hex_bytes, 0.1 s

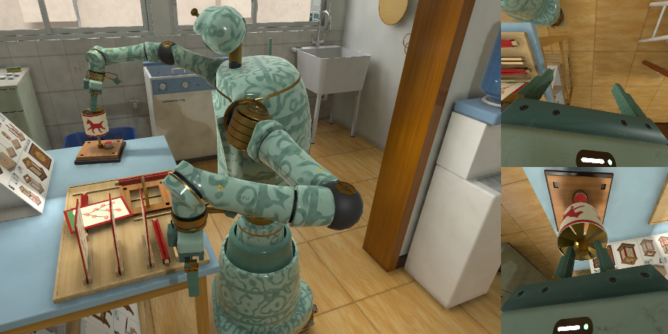R -665 490 1405, -24 96 -12, 41 0 -91, 38. L -112 542 535, -1 100 1, 15 1 -99, 110. Base. Camera 717, 1 48 88, 100 -2 0

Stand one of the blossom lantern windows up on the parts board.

7C18E876076B80C80EA85800800800800800800000800800800
